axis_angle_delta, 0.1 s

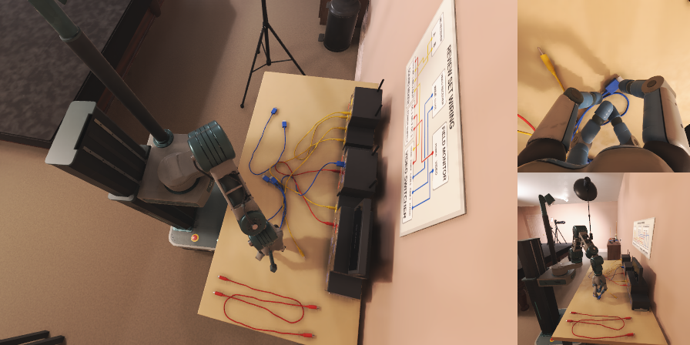R 438 -209 43, 4 7 -100, -89 46 0, 13, tips 0 -16 158, 47 0 157, 0 16 157, 7 0 143. Base. Camera 506 -336 1064, -13 36 -92, 99 11 -10

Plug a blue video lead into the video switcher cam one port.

position: 0.0 0.1 -1.2; rotation: 0.26 0.11 -0.96 0.5; gripper: 1.2; thumb: 0.0 0.0 0.0; index: 0.0 0.0 0.0; middle: 0.0 0.0 0.0; ring: -0.1 0.0 0.1
base: 0.0 0.0 0.0
